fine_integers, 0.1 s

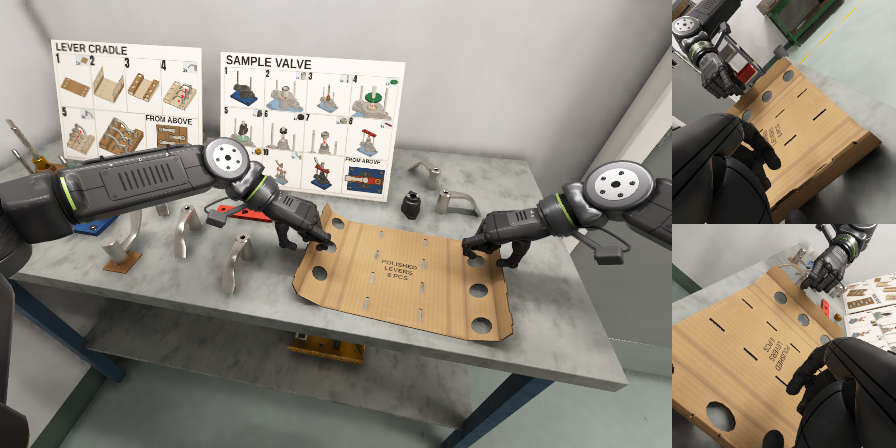R 515 -167 936, 0 12 -99, 5 99 12, 20, tips 13 17 91, 14 62 91, 5 36 62, -8 34 55, -18 33 50. L 488 139 930, 0 -19 -98, 4 98 -19, 23, tips 13 -15 91, 13 -64 92, 5 -37 62, -9 -34 55, -18 -33 50. Base. Camera 135 15 1347, 71 14 -69, 20 -98 0
51498,-16696,93635,-749,-31339,-1962,1985,1339,1691,9096,1357,6239,9139,547,3632,6240,-808,3359,5513,-1781,3267,5015,48799,13888,93010,600,31254,-3070,2296,1303,-1484,9137,1332,-6420,9183,510,-3660,6203,-855,-3412,5547,-1760,-3334,5015,0,0,0

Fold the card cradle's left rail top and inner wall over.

51801,-11171,92663,-884,-31430,-431,2787,1304,1174,9163,1244,6737,9180,545,3634,6250,-809,3361,5494,-1732,3275,4936,45874,13660,93359,733,31218,-3638,3924,1276,-458,9678,1305,-7544,9775,508,-3662,6213,-858,-3407,5551,-1730,-3339,5024,-4,1,-4
